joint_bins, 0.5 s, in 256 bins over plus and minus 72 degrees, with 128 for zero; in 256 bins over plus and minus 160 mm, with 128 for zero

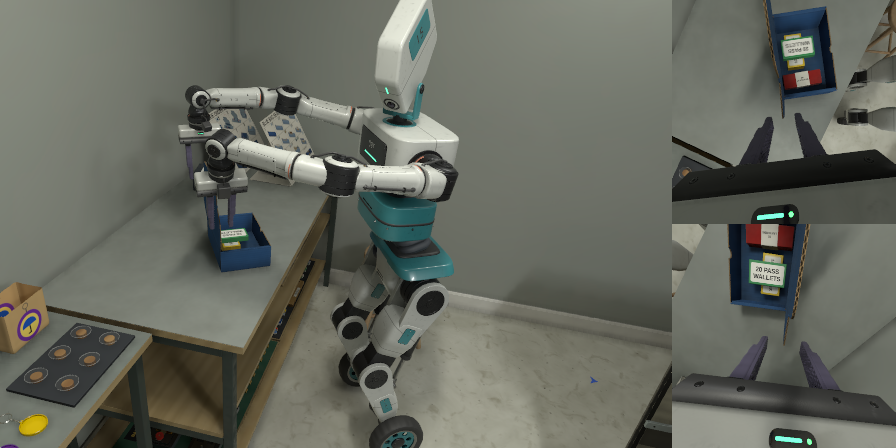R joints 103 19 -106 37 -76 96 -78, 628 -265 1012, -3 -5 -100, 100 8 -3, 60. L joints 99 16 -95 53 -69 85 -47, 599 73 1005, -1 -26 -96, -99 -9 3, 40. Torso joints 361. Base. Camera 703 1317 1663, -30 -84 -46, -95 29 9

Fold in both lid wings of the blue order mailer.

124 130 128 132 127 123 130 80 124 127 127 129 126 123 128 80 128 128 128 128
